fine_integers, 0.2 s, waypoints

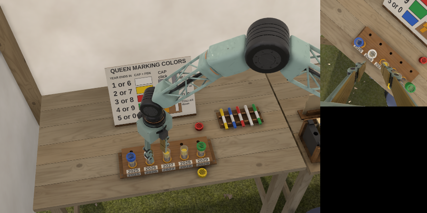R 900 -318 156, 2 -1 -100, -84 -55 -1, 61. Base. Camera 935 572 1540, -5 -64 -77, -99 15 -6
89954,-31806,15603,-27596,14957,-384,6072,0,0,0

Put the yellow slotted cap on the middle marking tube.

84609,-30444,14831,-26455,16995,-56,6072,12,0,0
